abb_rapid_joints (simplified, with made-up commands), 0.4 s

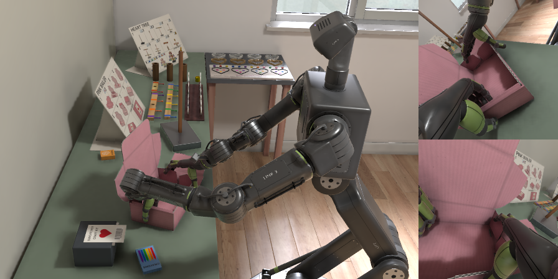R joints 40 9 -66 99 -5 -101 104, 491 2 820, 25 18 -95, 78 -62 9, 96, tips 14 -36 106, 22 129 108, 4 131 108, -12 131 105, -31 125 84. L joints 60 26 -56 53 94 -79 -85, 565 163 811, 7 -1 -100, 14 99 0, 33, tips 14 -22 124, 21 -70 126, 4 -70 125, -12 -71 121, -27 -73 109. Torso joints 409. Base. Camera 263 1307 1755, 9 -87 -49, -99 -12 4
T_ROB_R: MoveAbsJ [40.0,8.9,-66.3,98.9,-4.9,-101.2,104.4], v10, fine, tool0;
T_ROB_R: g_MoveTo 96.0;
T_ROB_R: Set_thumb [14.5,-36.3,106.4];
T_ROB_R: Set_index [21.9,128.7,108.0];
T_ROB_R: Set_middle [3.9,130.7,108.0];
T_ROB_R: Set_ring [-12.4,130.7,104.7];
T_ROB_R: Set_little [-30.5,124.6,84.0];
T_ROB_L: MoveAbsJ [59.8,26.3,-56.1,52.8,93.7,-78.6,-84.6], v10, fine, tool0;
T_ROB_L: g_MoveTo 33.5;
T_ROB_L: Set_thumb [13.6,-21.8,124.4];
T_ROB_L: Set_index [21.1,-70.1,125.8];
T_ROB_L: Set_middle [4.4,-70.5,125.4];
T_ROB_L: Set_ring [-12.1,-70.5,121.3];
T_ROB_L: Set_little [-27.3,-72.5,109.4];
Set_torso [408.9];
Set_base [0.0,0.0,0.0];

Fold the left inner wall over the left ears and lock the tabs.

T_ROB_R: MoveAbsJ [40.1,8.6,-70.4,99.1,-13.0,-101.9,107.3], v50, fine, tool0;
T_ROB_R: Set_thumb [18.7,-35.9,107.2];
T_ROB_R: Set_index [16.8,132.4,104.1];
T_ROB_R: Set_middle [5.9,125.7,110.0];
T_ROB_R: Set_ring [-12.3,129.9,104.5];
T_ROB_R: Set_little [-30.4,124.6,83.8];
T_ROB_L: MoveAbsJ [59.7,26.3,-56.2,53.0,93.8,-78.6,-84.5], v10, fine, tool0;
T_ROB_L: g_MoveTo 16.9;
T_ROB_L: Set_thumb [18.8,-30.9,123.4];
T_ROB_L: Set_index [21.1,-70.1,125.0];
T_ROB_L: Set_middle [3.4,-70.5,125.4];
T_ROB_L: Set_ring [-12.0,-70.0,121.5];
T_ROB_L: Set_little [-27.3,-72.7,109.4];
Set_base [0.1,-0.1,0.0];
